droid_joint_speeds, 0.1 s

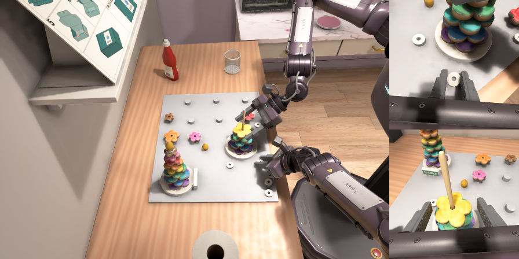R joints 102 41 -121 124 -28 -51 -48, 531 -56 123, 78 25 -57, 31 -95 0, 78. L joints 92 42 -126 120 -12 -35 -77, 470 22 26, 54 -46 -71, -65 -76 0, 23. Torso joints 627. Camera 626 551 856, 8 -63 -77, -100 -4 -7

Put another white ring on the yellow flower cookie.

[0.03, 0.06, 0.07, 0.13, -0.16, -0.03, 0.10, 0.29, 0.00, 0.00, 0.00, 0.00, 0.00, 0.00, 0.00, 0.82, 0.000]
